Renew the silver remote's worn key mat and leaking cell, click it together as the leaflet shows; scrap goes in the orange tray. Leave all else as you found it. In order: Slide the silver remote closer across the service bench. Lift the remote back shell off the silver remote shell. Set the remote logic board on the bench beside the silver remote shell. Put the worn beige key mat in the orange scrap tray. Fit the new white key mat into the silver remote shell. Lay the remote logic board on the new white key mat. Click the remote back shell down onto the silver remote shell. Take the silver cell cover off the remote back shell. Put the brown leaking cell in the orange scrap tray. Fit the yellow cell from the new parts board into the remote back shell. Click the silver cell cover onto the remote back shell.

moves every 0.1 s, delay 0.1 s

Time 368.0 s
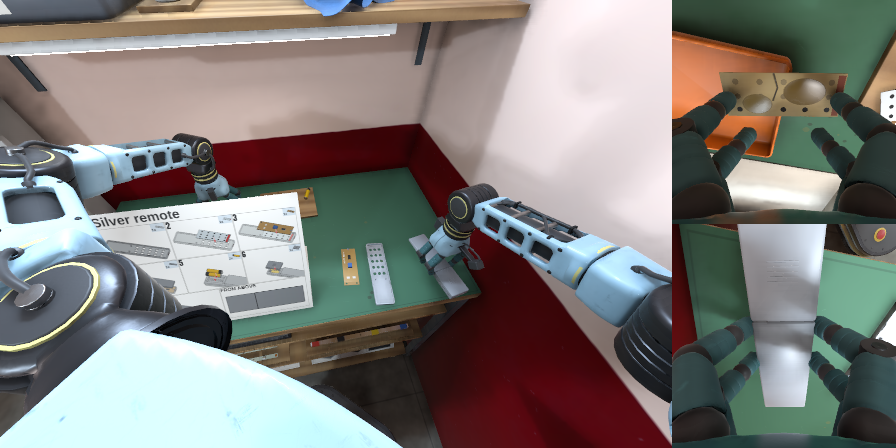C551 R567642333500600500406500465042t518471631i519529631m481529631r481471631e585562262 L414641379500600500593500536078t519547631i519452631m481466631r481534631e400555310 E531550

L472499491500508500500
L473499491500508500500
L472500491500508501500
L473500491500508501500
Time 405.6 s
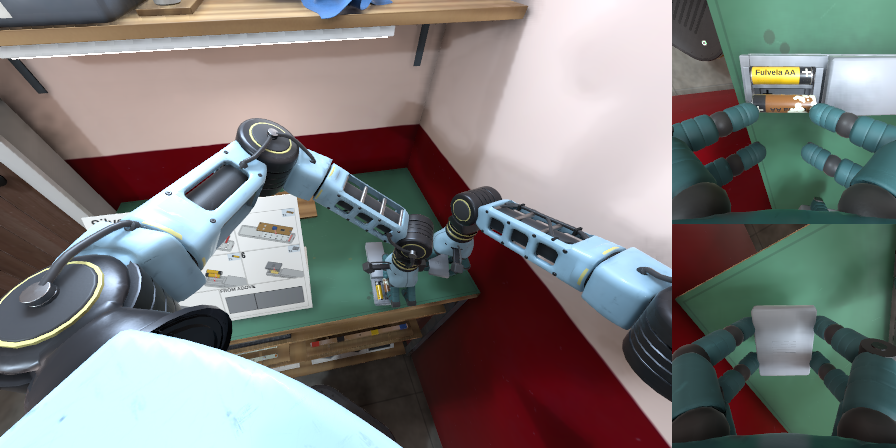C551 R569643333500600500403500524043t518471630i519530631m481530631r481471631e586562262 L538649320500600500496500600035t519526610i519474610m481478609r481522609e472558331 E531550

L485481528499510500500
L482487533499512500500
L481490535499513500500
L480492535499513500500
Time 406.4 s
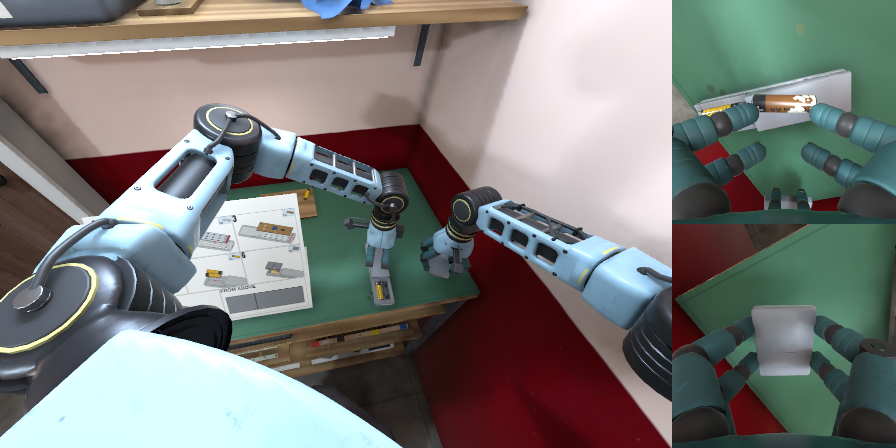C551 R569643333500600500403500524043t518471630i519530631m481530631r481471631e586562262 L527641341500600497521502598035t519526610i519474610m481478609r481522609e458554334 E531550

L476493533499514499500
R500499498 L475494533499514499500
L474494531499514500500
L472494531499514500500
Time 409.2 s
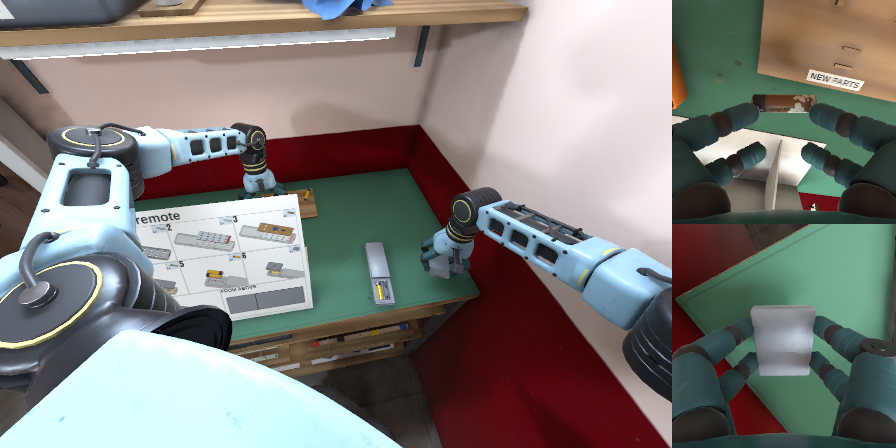C551 R569643332500600500403500524043t518470630i519529631m481529631r481470631e586562261 L447638378503598483593503536035t519526610i519474610m481478609r481522609e416555323 E531550

L459504490498506499500
L459504489499506499500
L459504488499505499500
L459504487499505499500
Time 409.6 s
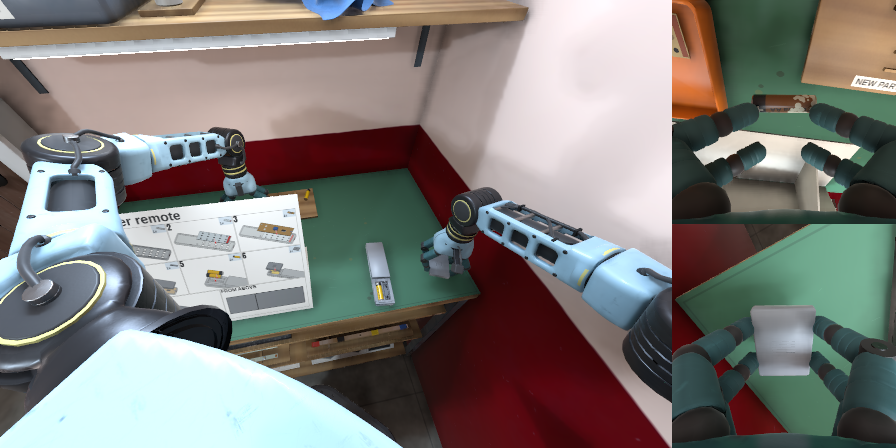C551 R569643332500600500403500524043t518470630i519529631m481529631r481470631e586562261 L434640376503598481596502529035t519526610i519474610m481478609r481522609e410556319 E531550

L460505487498505499500
L460505486498505499500
L460505486498504499500
L460505485499504499500
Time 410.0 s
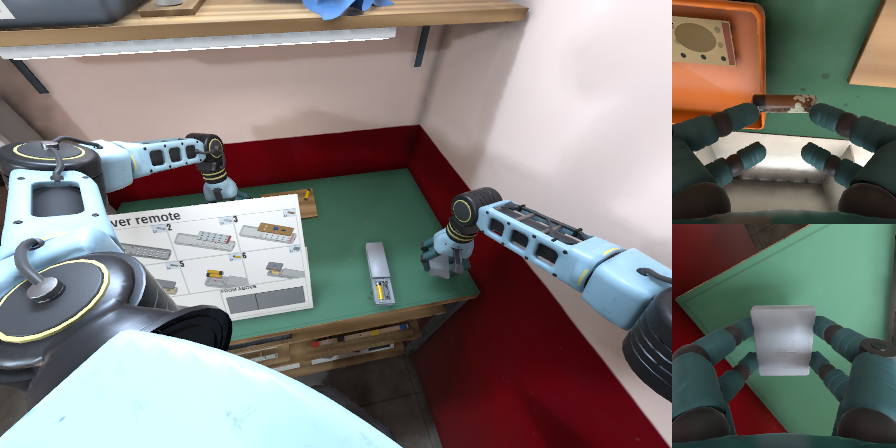C551 R569643332500600500403500524043t518470630i519529631m481529631r481470631e586562261 L421642372504598479597501524035t519526610i519474610m481478609r481522609e405556315 E531550

L460506485499503499500
L461506485499503499500
L464507486499503500500
L470508488499503500500
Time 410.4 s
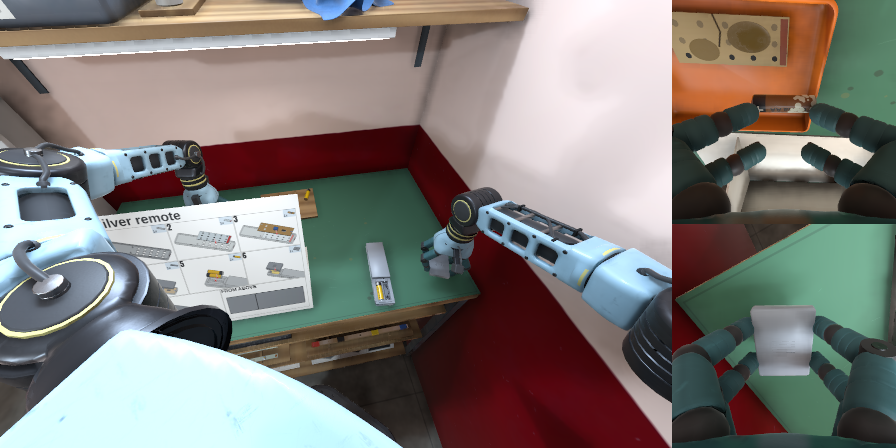C551 R569643332500600500403500524043t518470630i519529631m481529631r481470631e587562262 L408644368505597477598500520035t519526610i519474610m481478609r481522609e402556312 E531550

L480506492
hold
hold
hold
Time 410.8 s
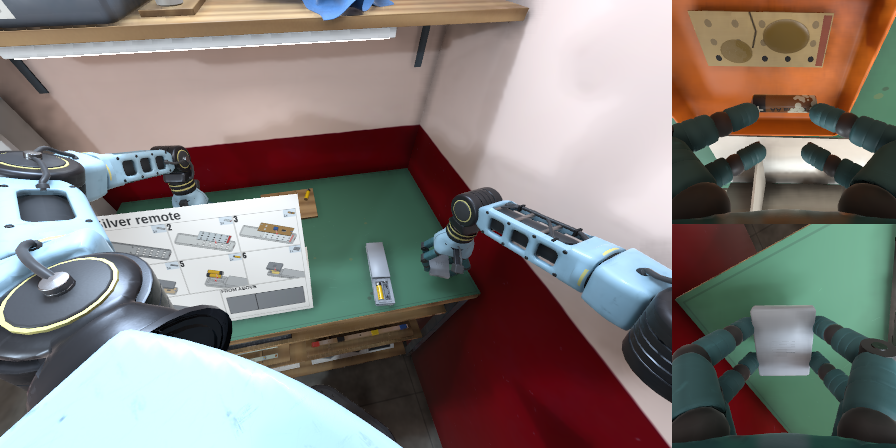C551 R569643332500600500403500524043t518470630i519529631m481529631r481470631e587562262 L401646366504597476598500518035t519526610i519474610m481478609r481522609e401557311 E531550

hold
hold
hold
L502498498
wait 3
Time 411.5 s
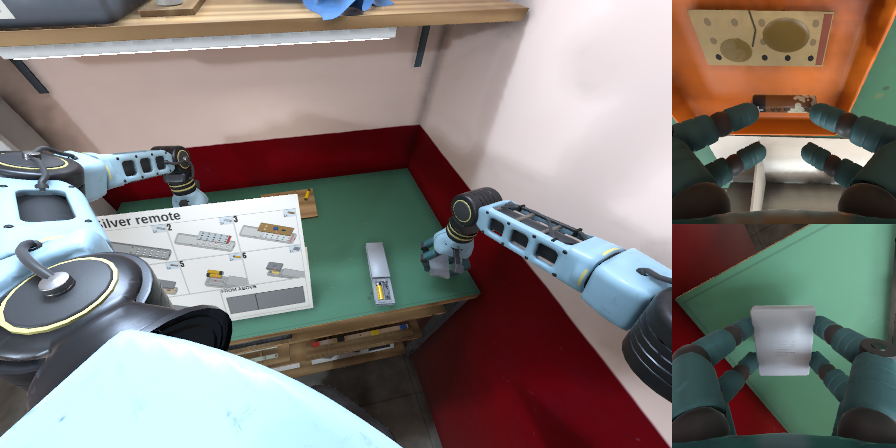C551 R569643332500600500403500524043t518470630i519529631m481529631r481470631e586562262 L401646366504597476598500518035t519526610i519474610m481478609r481522609e401557311 E531550

hold
L500507498e502507503
L500516498
L500521498
L500520499500500499500
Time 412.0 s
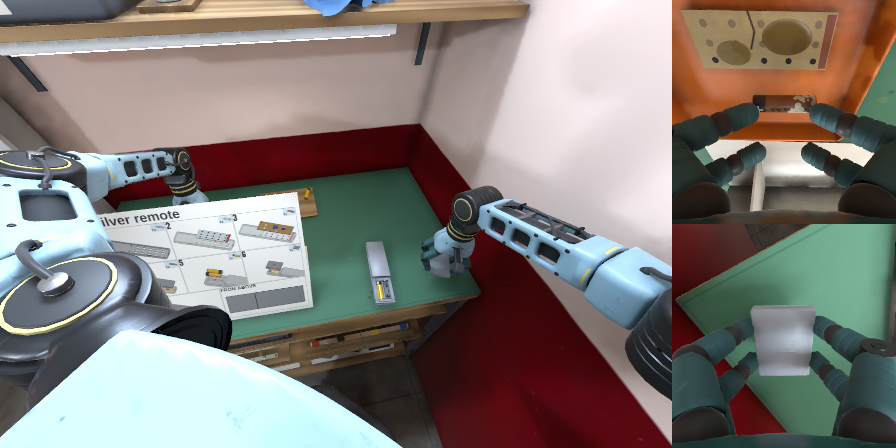C551 R569642332500600500403500524043t518470630i519529631m481529631r481470631e587561262 L401648366504597476598500518035t519526610i519474610m481478609r481522609e401557311 E531550

L500514499
hold
Rm499456477r499544476
hold
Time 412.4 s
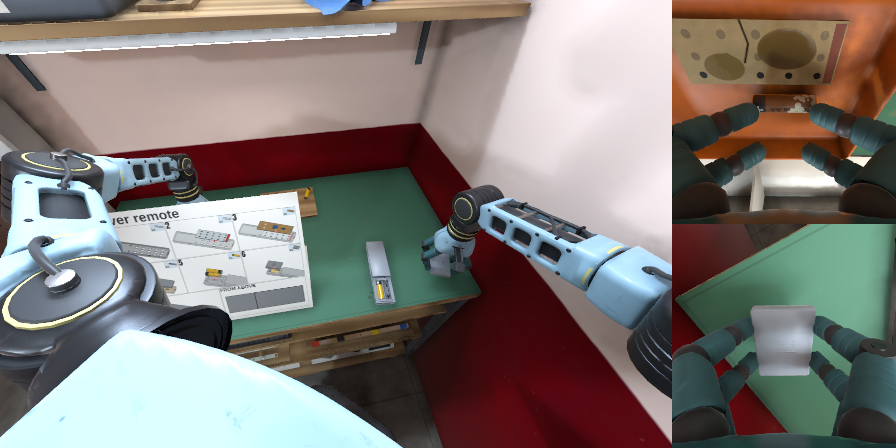C551 R569641332500600500403500524043t518470630i519529631m481529631r481470631e587561261 L401652366505597476598500518035t519526610i519474610m481478609r481522609e404559313 E531550

hold
Lt500499499i500502499
L501496499t500500501i500500501
L500486498t500501501i500499501m500498500r500502500
L502476500501498501500t500503502i500497502m500497501r500503501
L509474507502488503500m500494504r500506504
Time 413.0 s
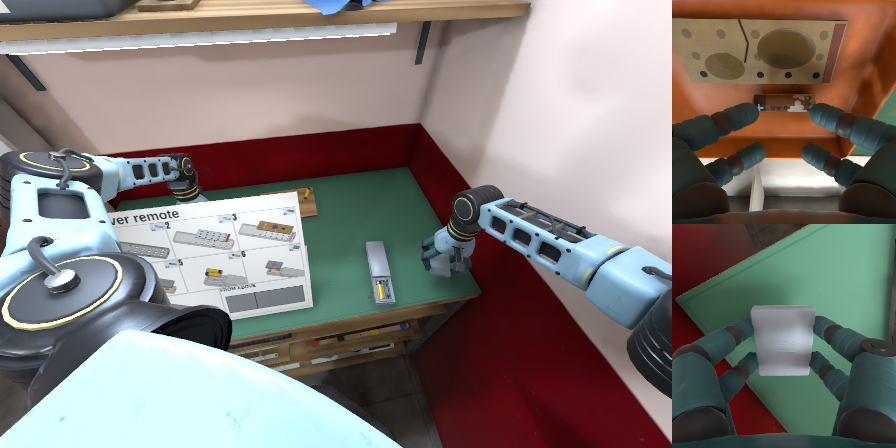C551 R569641332500600500403500524043t518470630i519529631m481529631r481470631e587561261 L401651366505597476598500518035t519526611i519474610m481477609r481522609e403558313 E531550

L517478516503476506500i500498502
L526486526504465509500t500501501i500499501
L532493532505457510500
L535497535506453510500
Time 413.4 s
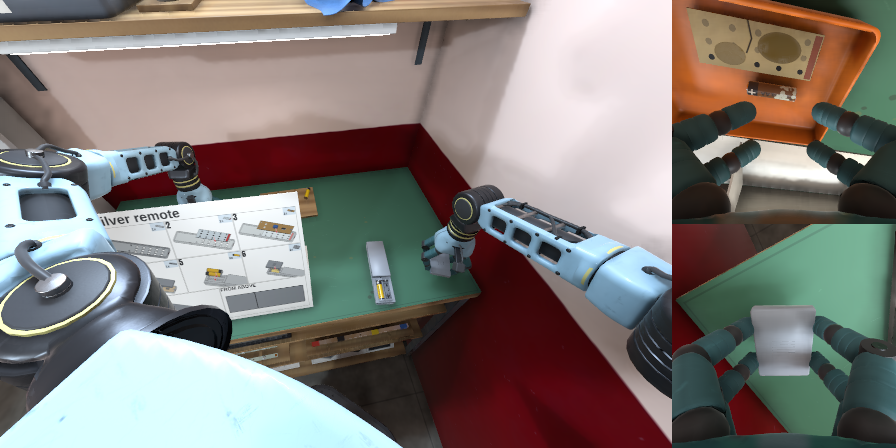C551 R569641333500600500403500524043t518470630i519529631m481529631r481470631e587561262 L406644371504598480592504538040t519528612i519472612m481472612r481528612e402557313 E531550

L536498536507451509500
L536498536508450508500
L536498536508450507500
L535499535508451505500
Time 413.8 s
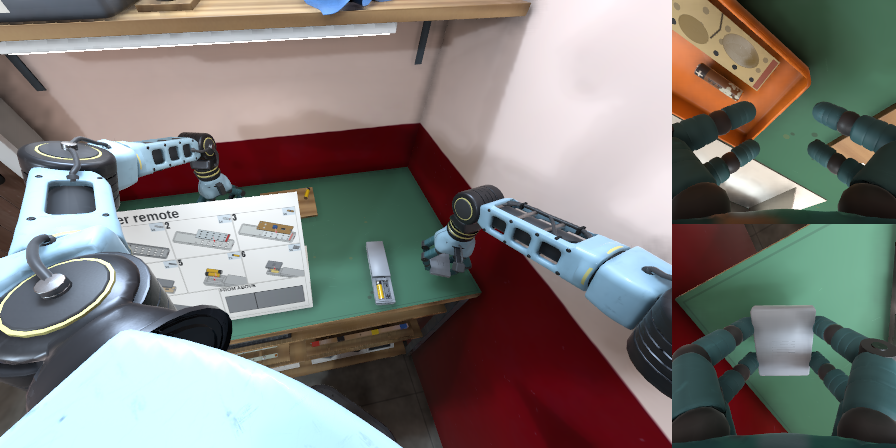C551 R569641332500600500403500524043t518470630i519529631m481529631r481470631e587561261 L417644382502599488559508580040t519528613i519472612m481472613r481528613e409558318 E531550

L533499533508453504500
L528499527507461503500
L522499520505470502500
L513498512504482501500
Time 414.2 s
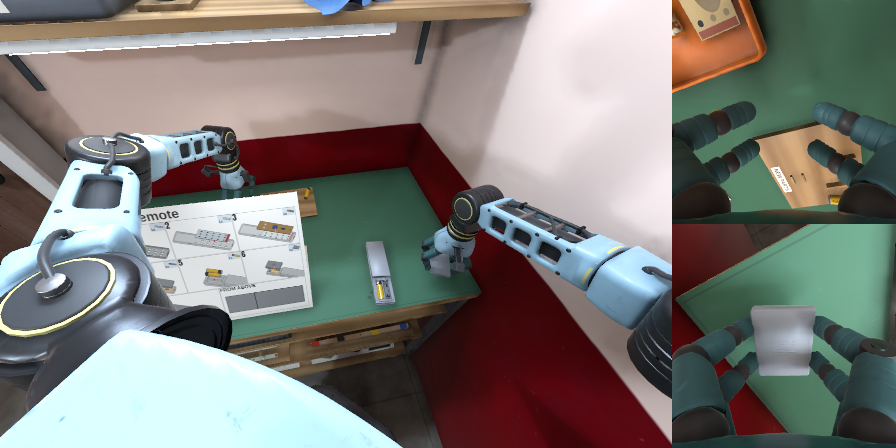C551 R569641332500600500403500524043t518470630i519529631m481529631r481470631e587561261 L427644394501600497511503599040t519528613i519472612m481472613r481528613e418560324 E531550

hold
hold
hold
L501499498
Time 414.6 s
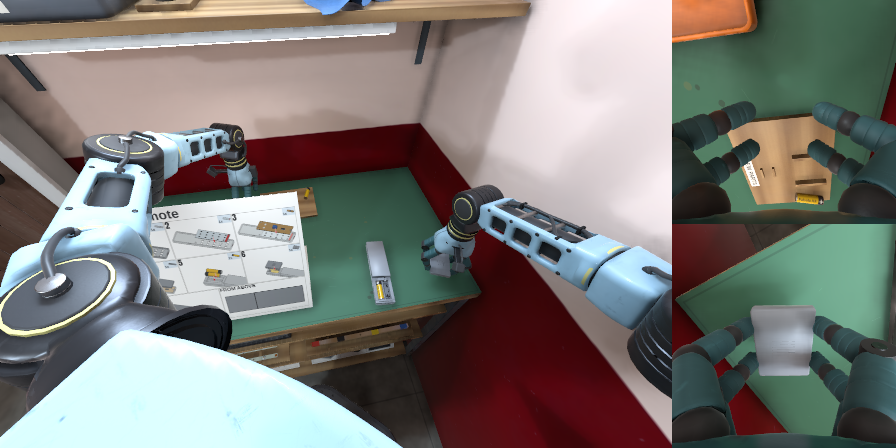C551 R569641332500600500403500524043t518470630i519529631m481529631r481470631e587561261 L430644397500600500495500600040t519528613i519472612m481472613r481528613e421560326 E531550

L501499498500500500500
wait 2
R498499499 B500500499
R495499500500499500500 B501499497
R491499501500498500500 B503498493
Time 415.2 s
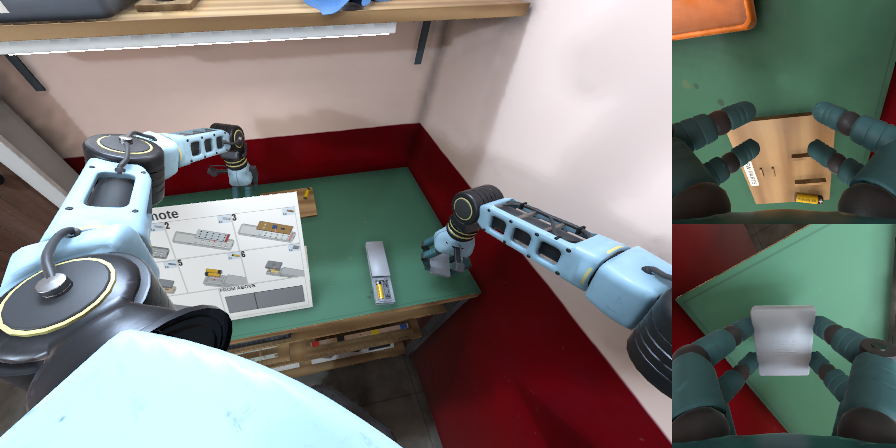C551 R569641332500600500403500524043t518470630i519529631m481529631r481470631e587561261 L431644397500600500495500600040t519528613i519472612m481472613r481528613e421560326 E531550

R487500502500497500500 B504498490
R482500503500497500500 B505497487
R477500504500496500500 L500499498 B506496484
R472499504500496500500 B507495481
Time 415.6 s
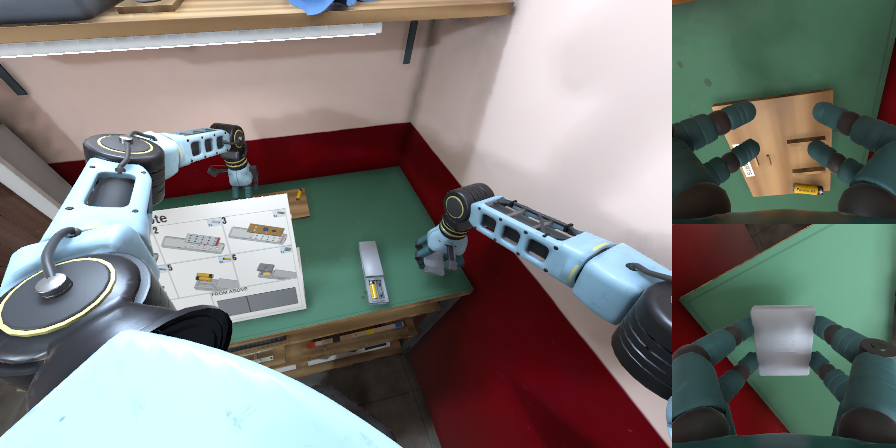C551 R564641334500600500402500521043t518470630i519529631m481529631r481470631e584562263 L431644397500600500495500600040t519528613i519472612m481472613r481528613e420560325 E531550

R470499504500495500500 B507495479
R467499505500495500500 B508495478
R465499505501494500500 B508495478
R464499505501494500500 B508495478
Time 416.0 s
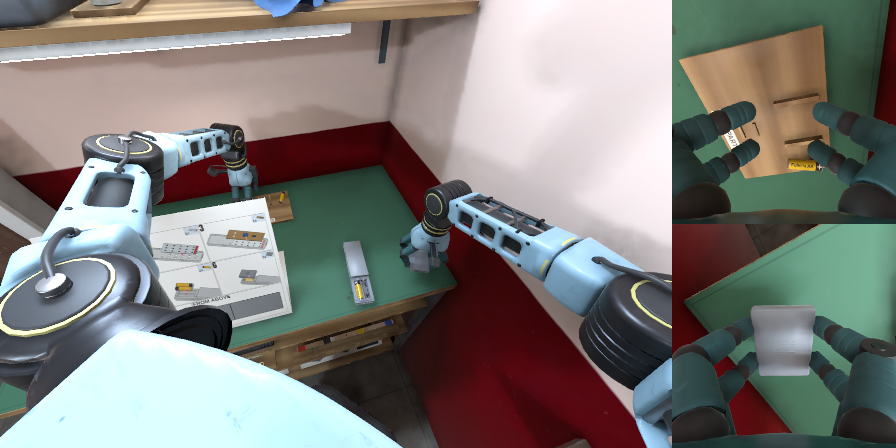C551 R554641336500600499401500516043t518470630i519529631m481529631r481470631e577563266 L431644397500600500495500600040t519528613i519472612m481472613r481528613e419560325 E531550

R465499504501494500500 B508495478
R466499502500494500500 B508495479
R469499501500495500500 B507495481
R472499501500495500500 B506496483
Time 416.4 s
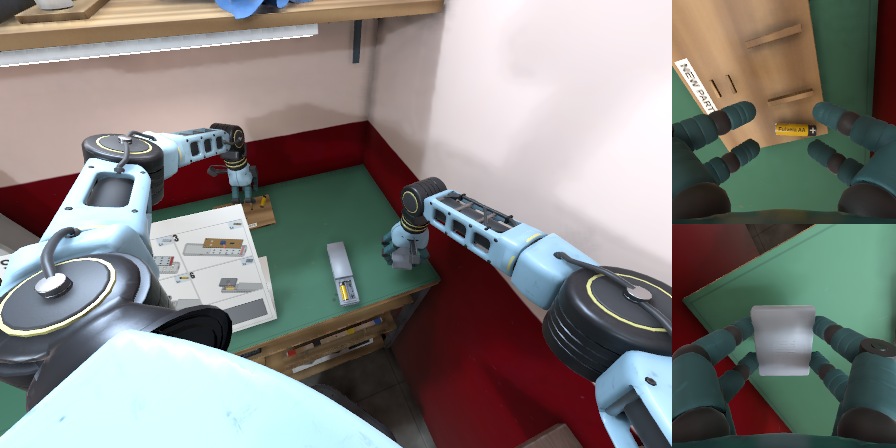C551 R543641338500600500400500509043t518470630i519529631m481529631r481470631e569564268 L431644397500600500495500600040t519528613i519472612m481472613r481528613e419560325 E531550

R476499500501496500500 B505497486
R480499499501497500500 B504497489
R485499499501498500500 B503498492
R491499499
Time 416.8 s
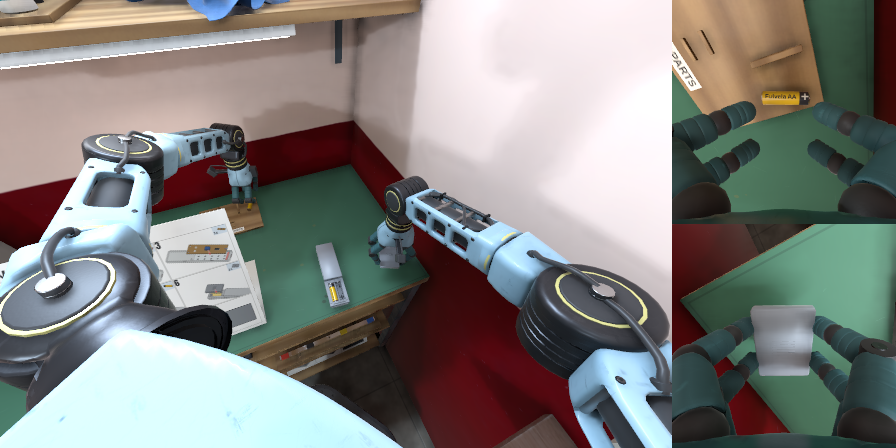C551 R536641338500600500400500505043t518470630i519529631m481529631r481470631e563565269 L431644397500600500495500600040t519528613i519472612m481472613r481528613e420560325 E531550

hold
hold
hold
hold
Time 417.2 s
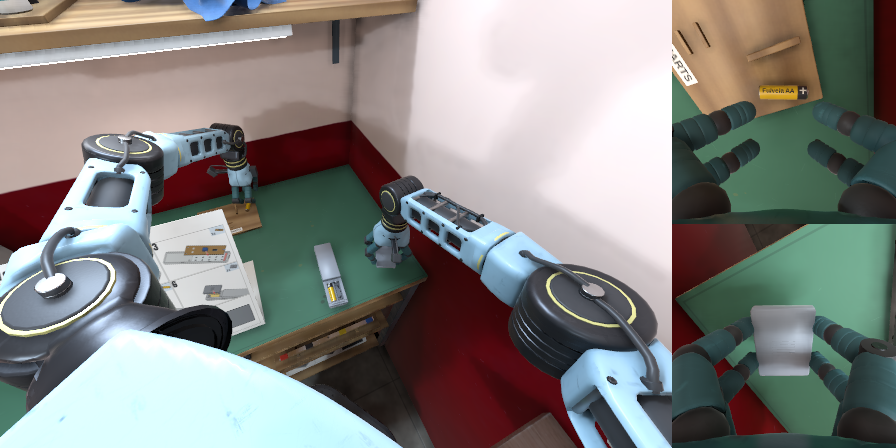C551 R534641339500600500400500504043t518470630i519529631m481529631r481470631e561565269 L431644397500600500495500600040t519528613i519472612m481472613r481528613e421560326 E531550

hold
hold
hold
L502507498
L504515498
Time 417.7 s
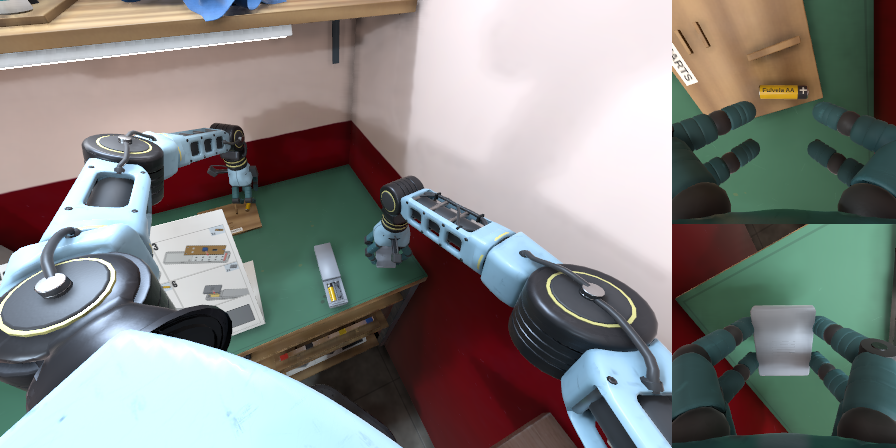C551 R534641339500600500400500504043t518470630i519529631m481529631r481470631e561566269 L431644397500600500495500600040t519528613i519472612m481472613r481528613e421560326 E531550

L504521498
L503520499
Ri499456475m499457478r499544476 L502517498
Ri499456475m499457478r499544476 L501512498
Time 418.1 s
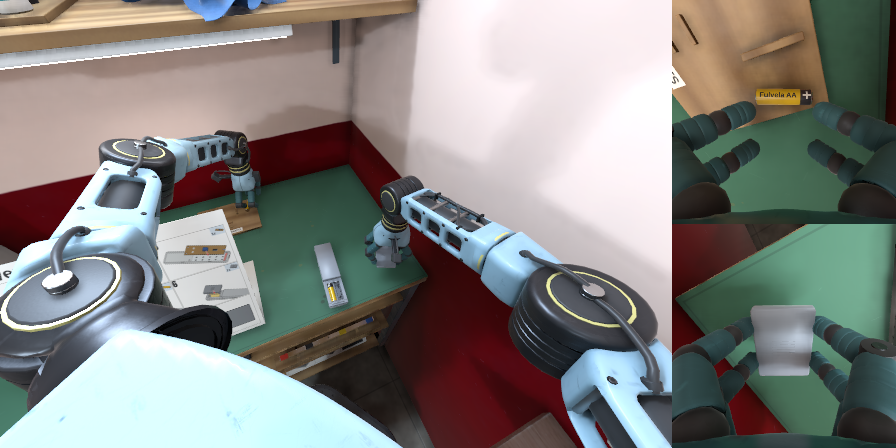C551 R534641339500600500400500504043t518470630i519529631m481529631r481470631e561565269 L432650397500600500495500600040t519528613i519472612m481472613r481528613e424563327 E531550

Ri499456475m499457478r499544476 L501507498
Ri499456475m499457477r499544475
Ri499456475m499457477r499544475
Ri499456475m499457478r499544475 L500501498
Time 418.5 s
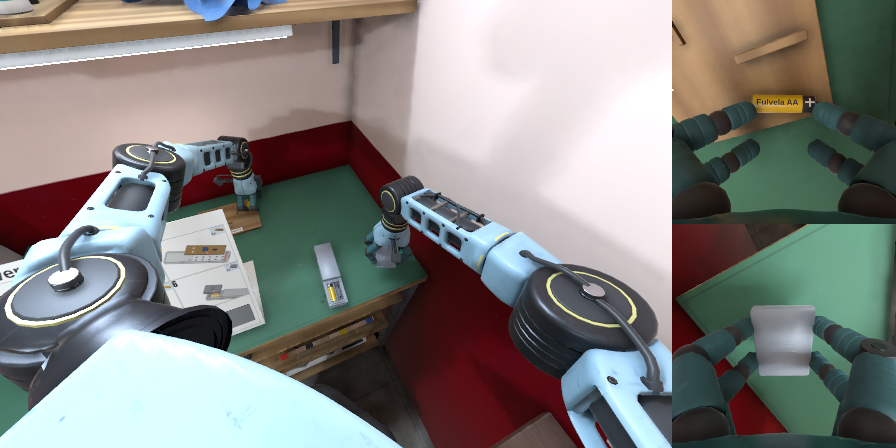C551 R534641339500600500400500504043t518470630i519529631m481529631r481470631e561566270 L432653397500600500495500600040t519528613i519472612m481472613r481528613e426565327 E531550

Li500499501
hold
hold
Li500503498m500503497r500497497
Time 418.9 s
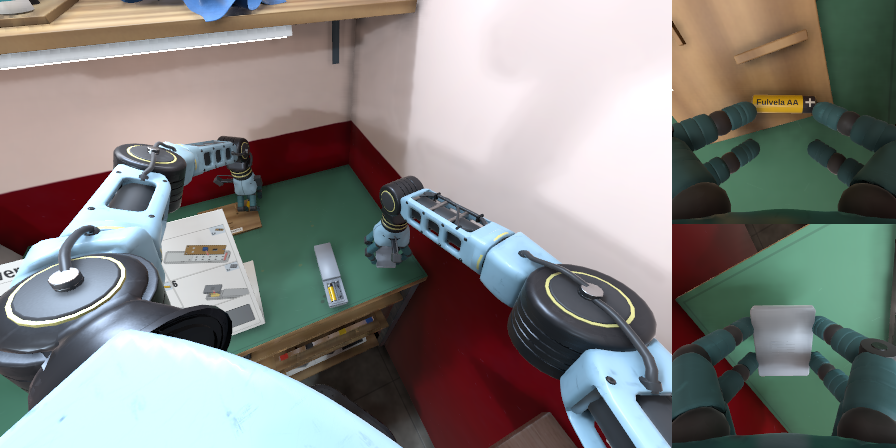C551 R534641339500600500400500504043t518470630i519529630m481529631r481470630e561566270 L432653397500600500495500600040t519528613i519472612m481472613r481528613e426565328 E531550

hold
Li500503498
Li500503498m500503498r500497498
Lt500498500i500502500m500502500r500498500
Lt500497499i500504499m500503499r500497499
L500498498
L500494498
L500488498
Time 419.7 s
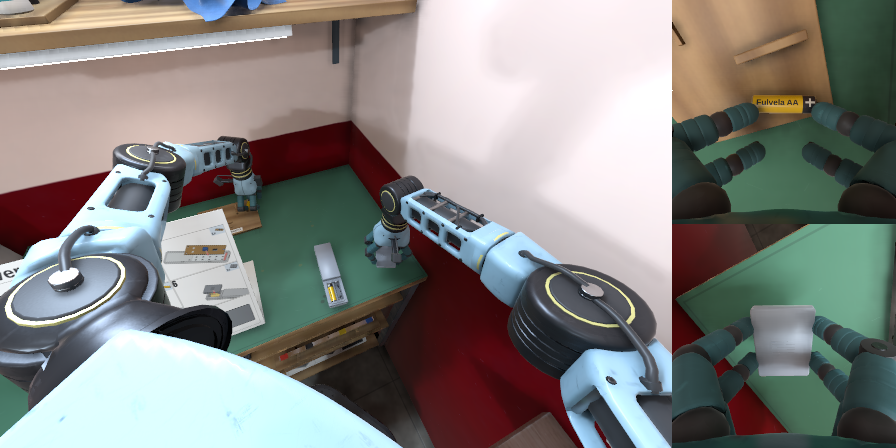C551 R534641339500600500400500504043t518470630i519529630m481529631r481470630e561566270 L432653397500600500495500600037t519528612i519474610m481477609r481523609e426565327 E531550

Ri499457475m499457478r499545476 L501480498t500497498i500505497m500502499r500498499
Ri499457475m499457478r499545476 L503475495500503500500
Ri499457475m499457478r499545476 L509475488500511500500
Ri499457475m499457478r499545475 L515480480500519500500
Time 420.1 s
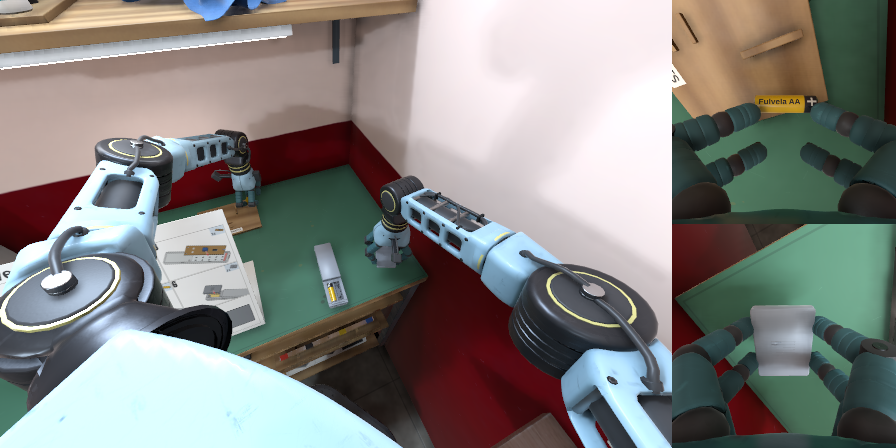C551 R534641339500600500400500504043t518470630i519529630m481529631r481470630e561565269 L432647397500600500497500600035t519527611i519476609m481479608r481521608e423562326 E531550

Ri499457476m499457478r499545476 L520487474500526500500
Ri499457476m499457478r499545476 L523493470500529500500
Ri499457476m499457478r499545476 L524497468500531500500
Ri499457476m499457478r499545476 L525499468499532500500
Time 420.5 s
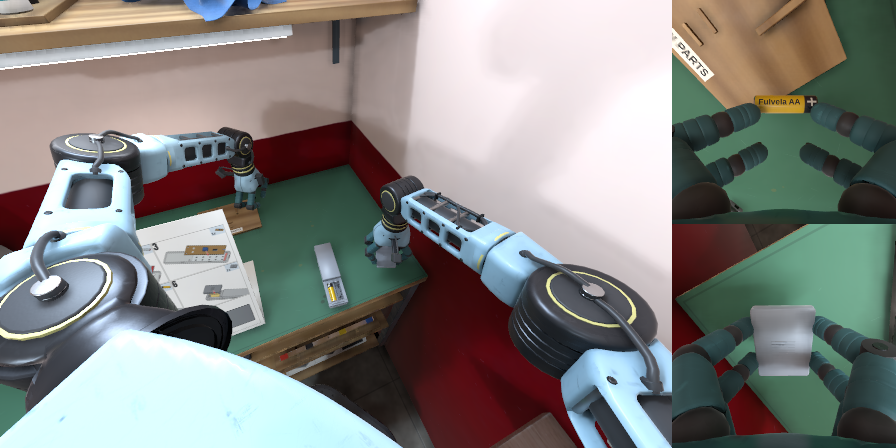C551 R534641339500600500400500504043t518470630i519529630m481529631r481470630e561565269 L438643389500600501524499597035t519527611i519476609m481479608r481521608e415558323 E531550

Ri499457476m499457478r499545476 L525499468499533500500
Ri499457476m499457478r499545476 L525499468499533500500
Ri499457476m499457478r499545476 L526499468499532499500
Ri499457476m499457478r499545476 L526499468499532499500
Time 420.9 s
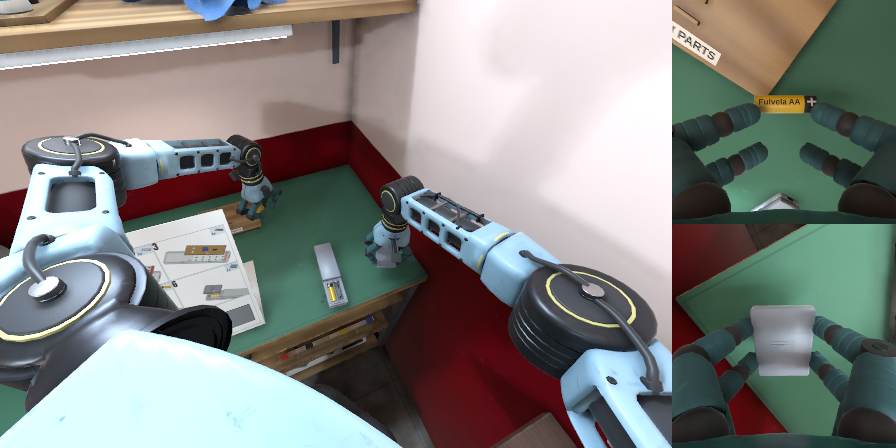C551 R534641339500600500400500504043t518470630i519529630m481529631r481470630e561566269 L446643379499600501557500582035t519527611i519476609m481479608r481521608e410557319 E531550

Ri499457476m499457478r499545476 L525499468499532500500
Ri499457476m499457478r499545476 L525499468500532500500
Ri499457476m499457478r499545476 L525499468500532500500
Ri499457476m499457478r499545476 L525499468500532500500
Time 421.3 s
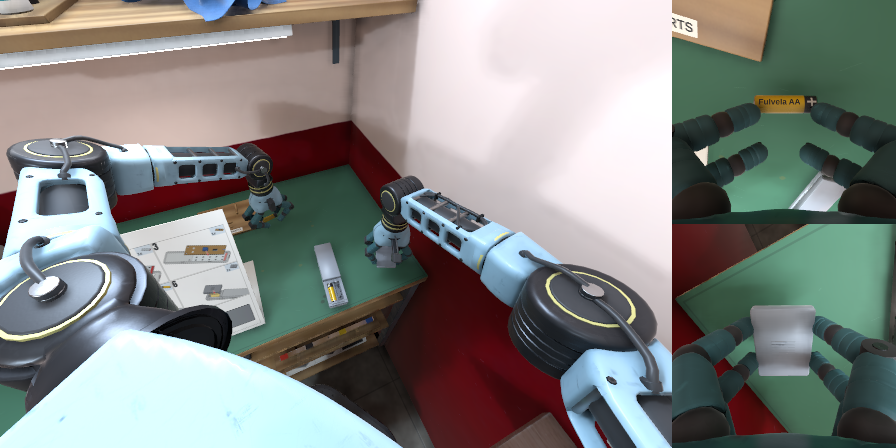C551 R534641339500600500400500504043t518470630i519529630m481529631r481470630e561566270 L454643369500600501582500557035t519527611i519476609m481479608r481521608e408556317 E531550

Ri499457476m499457478r499545476 L525499468499532500500
Ri499457476m499457478r499545476 L525499468499532500500
Ri499457476m499457478r499545476 L525499468499532499500e503499503
Ri499457476m499457478r499545476 L525499469500532499500e504498504
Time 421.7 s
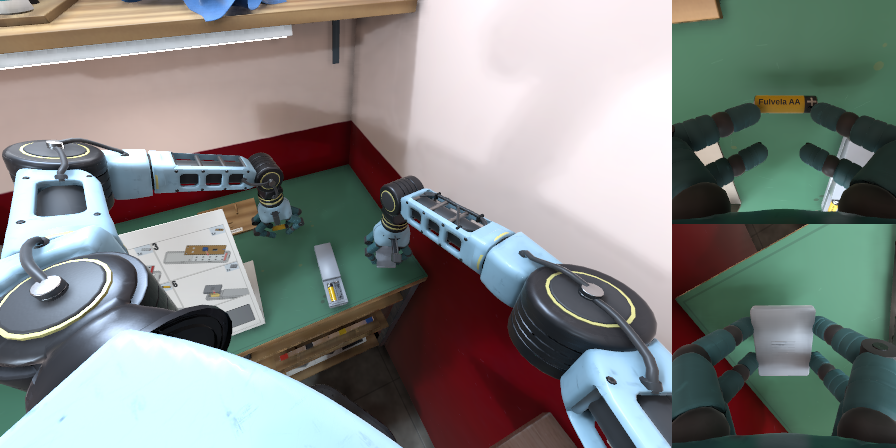C551 R534641339500600500400500504043t518470630i519529630m481529631r481470630e561566270 L462643359499600501597500524035t519527611i519476609m481479608r481521608e407556317 E531550

Ri499457476m499457478r499545476 L525499469500532499500
Ri499457476m499457478r499545476 L525499468500532500500
Ri499457476m499457478r499545476 L525499468499532500500
Ri499457476m499457478r499545476 L525499468499532500500
